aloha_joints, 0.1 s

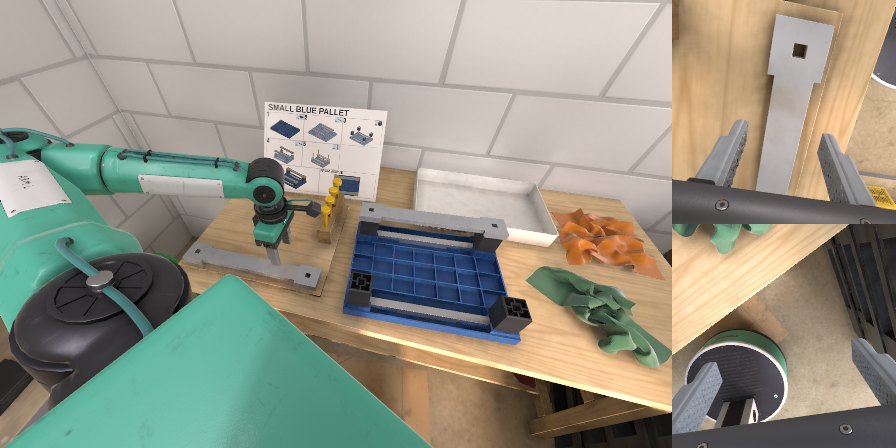R joints 91 64 -83 105 -87 98 -138, 548 -371 1045, 0 0 -100, 0 -100 0, 110. L joints 76 93 -91 135 80 -79 -22, 344 415 910, 0 0 -100, -91 -42 0, 60. Torso joints 631. Base. Head 39 46. Camera 109 51 1424, 54 44 -72, 63 -78 0
[1.327, 1.617, -1.588, 2.361, 1.395, -1.384, -0.377, 0.54, 1.596, 1.112, -1.445, 1.835, -1.519, 1.714, -2.414, 1.00, 0.631, 0.000, 0.000, 0.000, 0.681, 0.800]

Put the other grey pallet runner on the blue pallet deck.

[1.313, 1.654, -1.594, 2.371, 1.384, -1.365, -0.408, 0.54, 1.596, 1.110, -1.445, 1.832, -1.520, 1.714, -2.415, 1.00, 0.631, 0.000, 0.000, 0.000, 0.680, 0.800]
